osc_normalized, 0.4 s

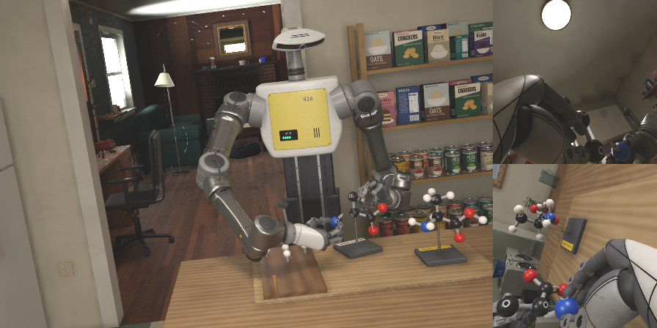R 557 104 122, -87 50 3, 43 77 -47, 19, tips 15 31 134, 26 67 136, 7 67 136, -11 47 60. L 453 195 146, 82 -51 -27, -26 9 -96, 14, tips 16 -36 135, 25 -65 135, 7 -65 136, -11 -43 71. Base. Camera 2174 164 648, -97 -18 -19, -16 98 -12

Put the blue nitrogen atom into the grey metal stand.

[-0.022, 0.055, -0.006, 0.015, 0.084, -0.032, 0.91, 0.000, 0.000, 0.000, 0.000, 0.000, 0.000, 0.000, 0.000, 0.000, 0.000, 0.000, 0.000, 0.000, 0.000, 0.000, 0.000, 0.000, 0.000, 0.74, 0.000, 0.000, 0.000, 0.000, 0.000, 0.000, 0.000, 0.000, 0.000, 0.000, 0.000, 0.000, 0.000, 0.000, 0.000]
